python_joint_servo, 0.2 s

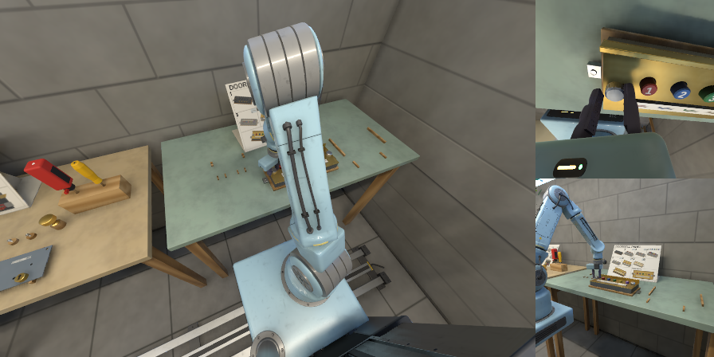R joints -16 24 -29 127 11 38 119, 445 -56 61, 1 -1 -100, 37 -93 1, 31. Torso joints 475. Base. Camera 9 156 616, 57 -23 -79, -38 -93 0
arm.servo_j([-0.271, 0.421, -0.507, 2.214, 0.195, 0.668, 2.081])
arm.gripper.move(0.031)
torso.move(0.475)
base.move(0.000, 0.000, 0.000)

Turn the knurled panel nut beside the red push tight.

arm.servo_j([-0.271, 0.415, -0.512, 2.211, 0.187, 0.678, 2.080])
